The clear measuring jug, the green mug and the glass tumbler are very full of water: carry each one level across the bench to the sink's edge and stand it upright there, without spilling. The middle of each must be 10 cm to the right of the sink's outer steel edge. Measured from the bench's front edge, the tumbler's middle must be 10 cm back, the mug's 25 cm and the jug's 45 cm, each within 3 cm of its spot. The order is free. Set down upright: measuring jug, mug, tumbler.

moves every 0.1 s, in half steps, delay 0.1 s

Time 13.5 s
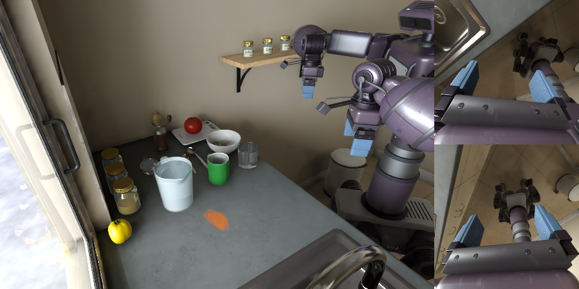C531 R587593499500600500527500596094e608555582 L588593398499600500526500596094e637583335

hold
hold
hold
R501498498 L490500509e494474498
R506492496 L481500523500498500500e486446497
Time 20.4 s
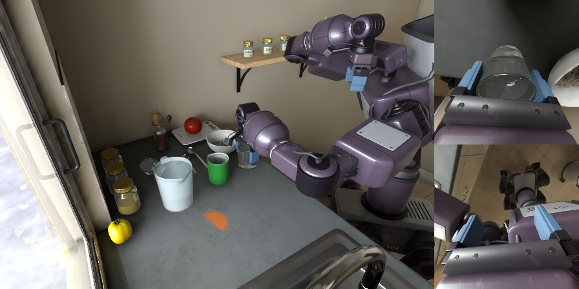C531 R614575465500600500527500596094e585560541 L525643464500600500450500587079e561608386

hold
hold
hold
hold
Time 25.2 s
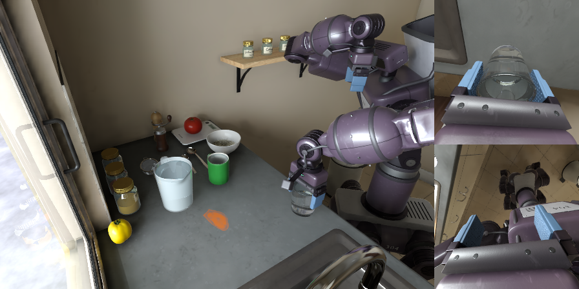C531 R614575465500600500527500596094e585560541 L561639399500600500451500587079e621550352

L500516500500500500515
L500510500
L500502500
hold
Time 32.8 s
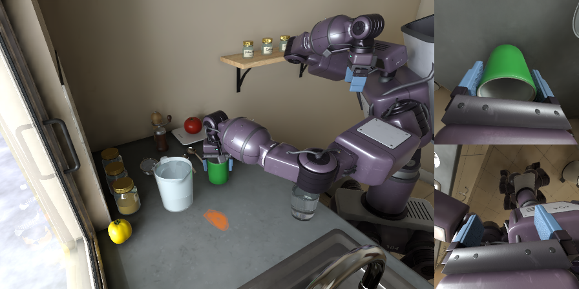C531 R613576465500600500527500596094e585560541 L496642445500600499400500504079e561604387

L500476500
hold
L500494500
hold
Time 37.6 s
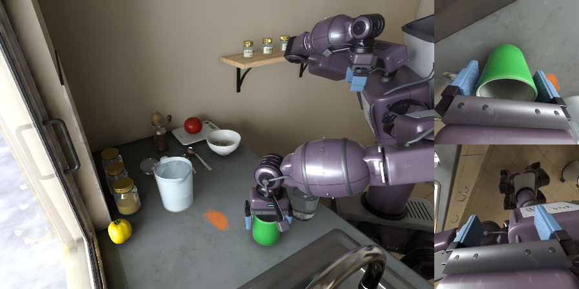C531 R614575465500600500527500596094e585560541 L530643378500600500400500504094e607570349

L500470500
L500444500
L499426502
L492426510497502501500
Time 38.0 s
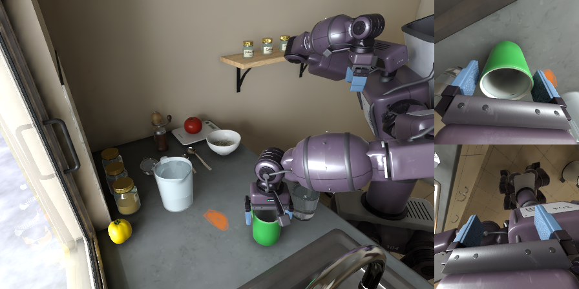C531 R614575465500600500527500596094e585560541 L530636378500600500400500505094e608567349

L481442523495506502500
L464466542490512505500
L450486558482518508460
L442498568477524508460e423576515
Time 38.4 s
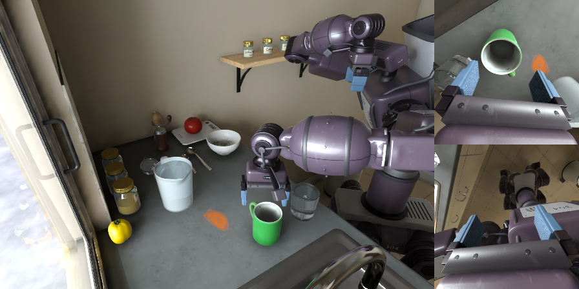C531 R614575465500600500527500596094e585560541 L526624383498600496400498509094e605569349

L438500572477526510460
L437500574476526512460
L438498572476526512460
L440500573474526511471
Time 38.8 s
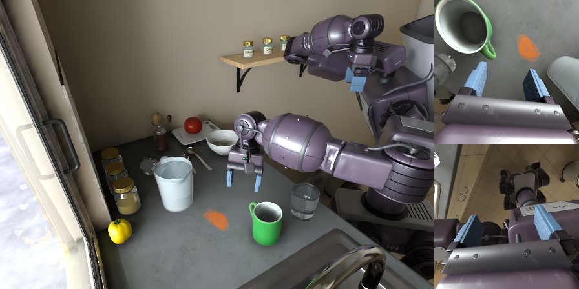C531 R613575465500600500527500596094e585560540 L513624398487597480404493528061e588585355

L437502574474526511500
L437504574477526510500e432526566
L438500572477526510500e440516567
L439496575476526512500
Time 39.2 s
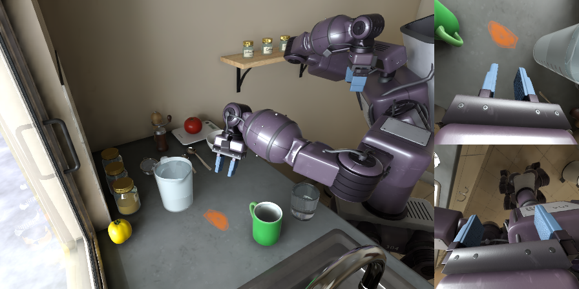C531 R613576465500600500527500596094e585560541 L500624415474591467412492547032e573594369

L439502575476526512500
L435504574476526512500
L435502574476526512500
L434498571476526512500
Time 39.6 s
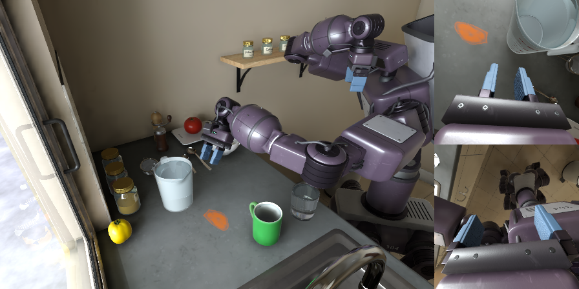C531 R613576465500600500527500596094e585560541 L487624431459581458423495564032e561598385

L428502564477526510500e466498572
L423510550481522510500e470498568
L424514535486516508500
L443512519492510503500
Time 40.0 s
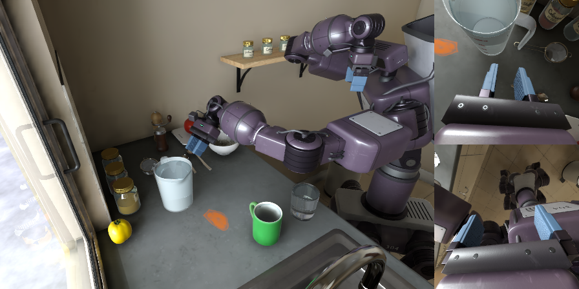C531 R614575465500600500527500596094e585560541 L472624446445569453436501577032e554598401

L463508507
L483504500
hold
hold
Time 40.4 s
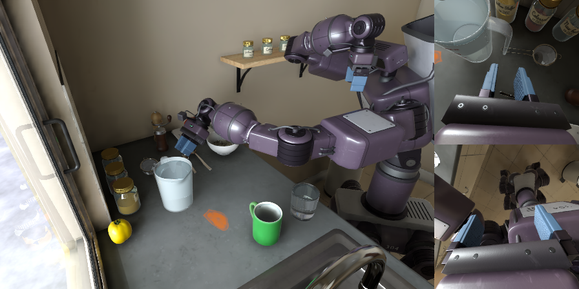C531 R614575465500600500527500596094e585560541 L463626449442567453440503580032e552599409

hold
hold
hold
hold
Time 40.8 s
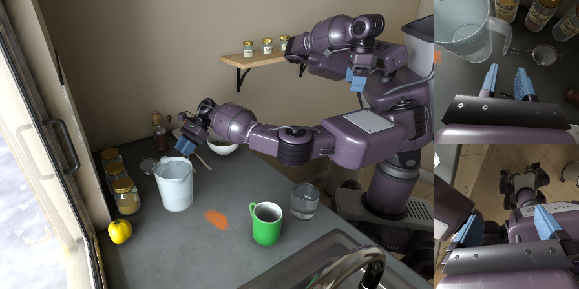C531 R614575465500600500527500596094e585560541 L463626449442567454440503580032e552599409

L499500497
hold
L501500498
L500500500499500502500
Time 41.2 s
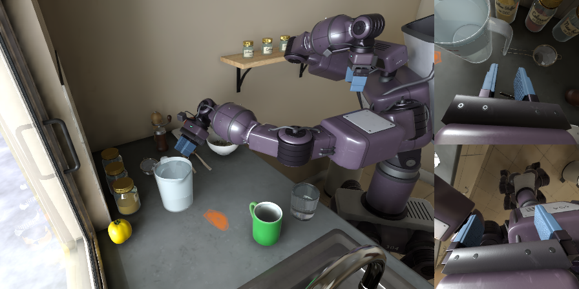C531 R614575465500600500527500596094e585560541 L463626449442567454440503580032e552599409

L500500500
L499502497
L494504493497500501500
L484510485493500508500
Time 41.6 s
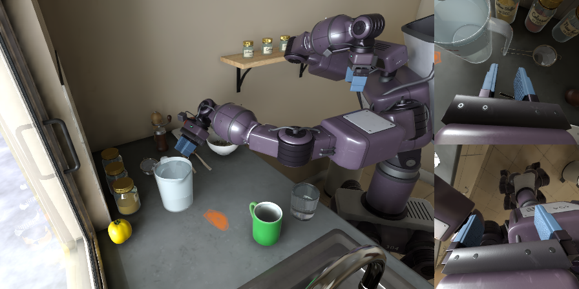C531 R614575465500600500527500596094e585560541 L463626448441566453440502580032e552599409

L474516477488500515500
L465522467484500520500
L461524463486502520500
L464524467491502513500
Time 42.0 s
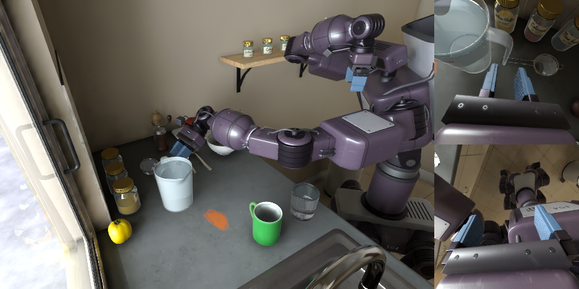C531 R614575465500600500527500596094e585560541 L459628445437558449439503579032e552601409

L466522472495500507500
L473520477
L480516484
L485510488500502500468
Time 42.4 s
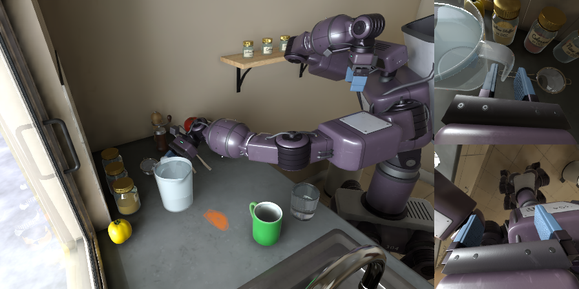C531 R614575465500600500527500596094e585560541 L450634437432550446439502579032e552605411

L488508491
L494506493500500500500
hold
hold
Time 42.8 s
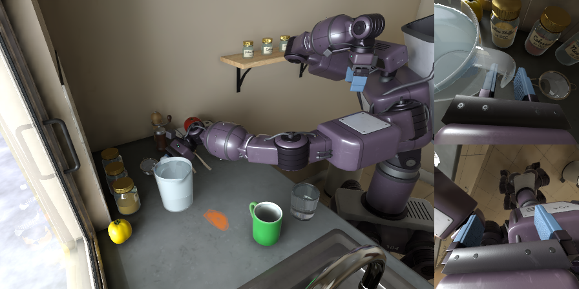C531 R614575465500600500527500596094e585560541 L448636436432550447440503580031e551606413

hold
hold
hold
hold
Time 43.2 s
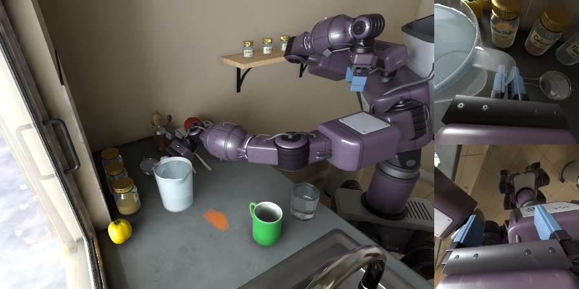C531 R614575465500600500527500596094e585560541 L448636435431550447440503580010e551606412

hold
L500496500
L500494500
L500486500e497486501
